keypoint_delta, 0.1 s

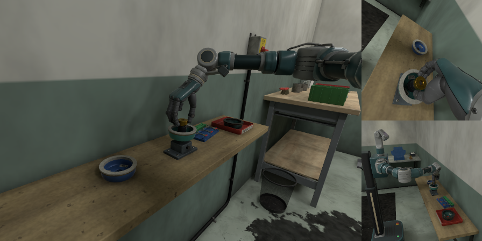R 18 197 610, 3 100 0, -85 2 -53, 37, tips 15 21 125, 24 73 125, 7 73 125, -10 40 66, -21 39 59. Base. Camera 1165, 2 31 95, 100 -5 0

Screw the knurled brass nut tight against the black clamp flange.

R499499500483501521516499476t500500500i500500500m500500500r500499500l500501499 B500500500
